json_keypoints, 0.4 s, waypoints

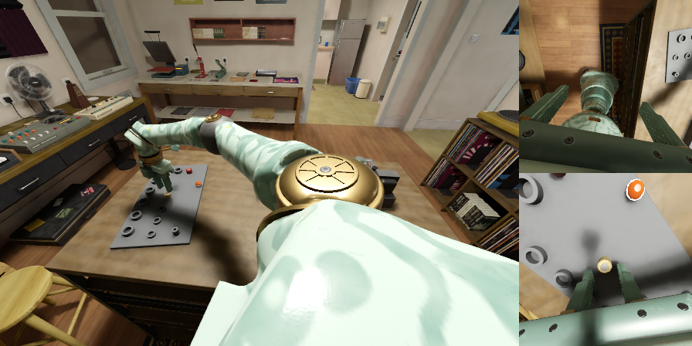R 571 -457 64, 0 0 -100, -99 13 0, 36. L 409 13 375, 0 0 -100, 0 -100 0, 110. Base. Head -72 39. Camera 75 -73 546, 24 -74 -63, -95 -31 0
{"right": {"points": [571.1, -456.6, 183.8, 598.8, -460.9, 63.7, 542.8, -453.4, 63.9]}, "left": {"points": [409.0, 13.5, 495.5, 409.4, -51.8, 375.6, 409.4, 78.2, 375.3]}, "base": [0.0, 0.0, 0.000], "head": [-1.257, 0.682]}

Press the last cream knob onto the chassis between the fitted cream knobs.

{"right": {"points": [571.1, -457.1, 179.5, 599.3, -461.6, 59.6, 543.4, -454.2, 59.5]}, "left": {"points": [408.8, 13.3, 495.5, 409.1, -52.0, 375.7, 409.1, 78.0, 375.3]}, "base": [0.0, -0.1, 0.000]}
